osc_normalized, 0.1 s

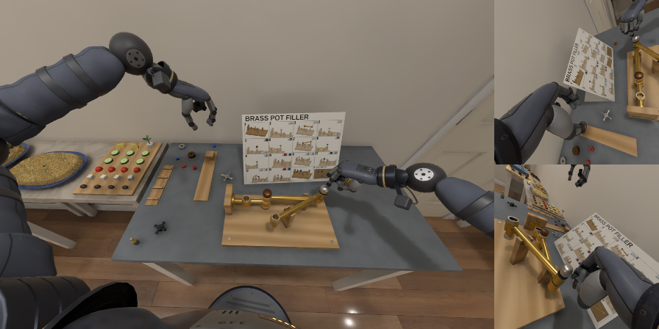R 500 -216 146, 9 33 -94, 49 81 33, 0, tips 21 44 80, 17 52 126, 6 43 74, -10 40 66, -22 39 60. L 542 221 321, 0 -1 -100, -71 71 0, 34, tips 15 -22 124, 24 -71 125, 6 -71 126, -10 -41 65, -21 -39 59. Base. Camera 130 13 611, 67 11 -74, 16 -99 0

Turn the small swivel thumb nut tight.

[-0.034, 0.022, -0.002, 0.000, 0.000, 0.000, 1.00, 0.000, 0.000, 0.000, 0.004, -0.006, -0.006, 0.000, 0.000, 0.000, 0.000, 0.000, 0.000, 0.000, 0.000, 0.000, 0.000, 0.000, 0.000, 0.000, 0.000, 0.000, 0.30, 0.000, 0.000, 0.000, 0.000, 0.000, 0.000, 0.000, 0.000, 0.000, 0.000, 0.000, 0.000, 0.000, 0.000, 0.000, 0.000, 0.000, 0.000]
